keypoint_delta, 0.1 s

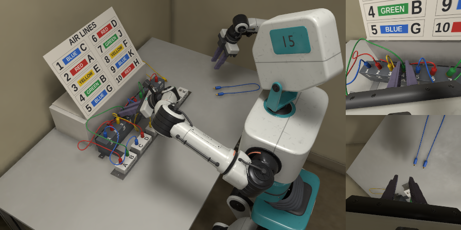R 213 1016 1322, -30 94 17, 24 25 -94, 36. L -208 1063 1036, -80 57 21, 25 0 97, 14. Base. Camera 1173, 1 72 69, 100 -1 0

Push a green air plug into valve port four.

R500500500 L500500500496501487503501513
